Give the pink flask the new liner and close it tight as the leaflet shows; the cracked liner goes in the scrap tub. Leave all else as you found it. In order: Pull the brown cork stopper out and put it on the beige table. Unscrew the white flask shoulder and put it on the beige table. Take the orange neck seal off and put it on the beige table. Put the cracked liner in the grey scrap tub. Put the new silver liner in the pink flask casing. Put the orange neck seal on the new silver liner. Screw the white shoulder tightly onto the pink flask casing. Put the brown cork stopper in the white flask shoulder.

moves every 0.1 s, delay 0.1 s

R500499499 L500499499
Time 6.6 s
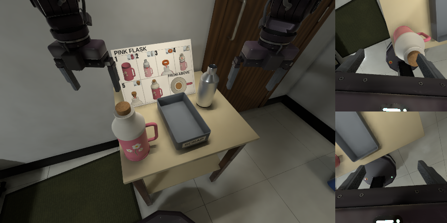C548 R558574338500600500600500494110e589504270 L445571334500600500600500494110e401502273

R500498499 L500498499
R500496499e499497502 L500496499e501496502
R500492499e499493502 L500492499e501492502
R500488498e499489502 L500488498e501489502
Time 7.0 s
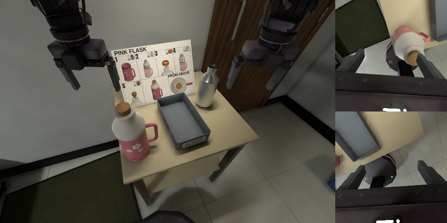C548 R558574339500600500600500493110e589504270 L445571334500600500600500494110e401502273

R500485498e499486502 L500485498e501486502
R500482499e498482502 L500482499e502482502
R500479499e498480502 L500479499e502480502
R500475499e497479502 L500475499e503479502
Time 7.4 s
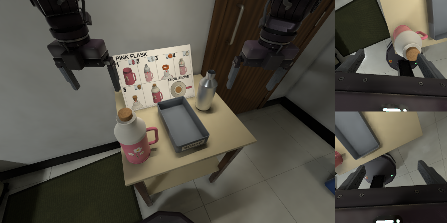C548 R558574338500600500600500493110e589504270 L445571334500600500600500494110e401502273

R500475499e497479502 L500475499e503479501
R500477499e497479502 L500477499e503479501
R500479498e498480502 L500479499e502480502
R500480499e499481503 L500480499e502480503
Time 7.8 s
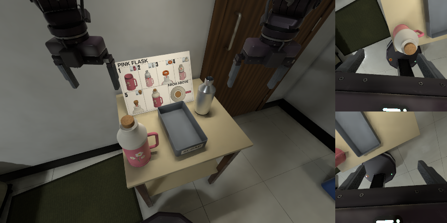C548 R558573338500600500600500493110e589503269 L445569334500600500600500494110e402501273

R500480499e499481503 L500480498e501480502
R500479499e498480502 L500479498e502480502
R500480498e498480502 L500480499e502480502
R500480498e498480502 L500479499e502480503
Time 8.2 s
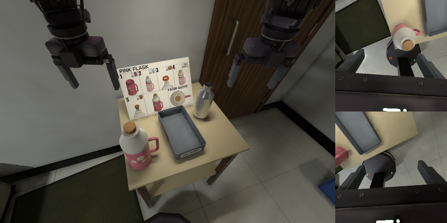C548 R558573338500600500600500493110e589503269 L445569334500600500600500494110e401501272

R500480499e499481503 L500480499e502480503
R500479499e498480503 L500479499e502480502
R500479499e498480502 L500480498e502480502
R499480499e498481503 L500480498e501480502
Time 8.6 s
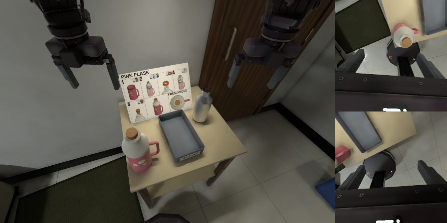C548 R558573338500600500600500493110e589505269 L445569334500600500600500494110e401502272

R499479498e498480503 L500479499e502480503
R500479498e498480502 L500479499e502480503
R501480499e499481502 L500480499e502480503
R500480499e498480503 L500479498e502480502
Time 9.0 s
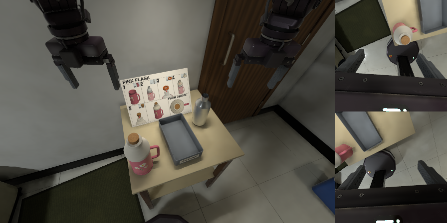C548 R558573338500600500600500493110e589504269 L445569334500600500600500494110e401501273

R500480498e498480503 L500480498e502480502
R500479498e498480502 L500479499e502480502
R500479499e498481503 L500480499e502480503
R500479499e498480503 L501480498e502480503
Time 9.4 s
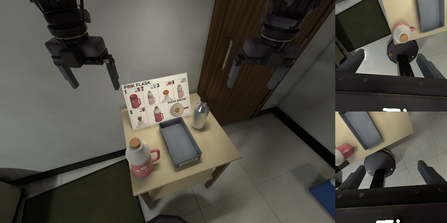C548 R558573338500600500600500493110e589503269 L445569334500600500600500494110e401501272

R500480498e498480503 L500479498e502480503
R500480498e498480502 L500479499e502480502
R500480499e498481503 L500480499e502480502
R500479499e498481503 L500479498e502480502
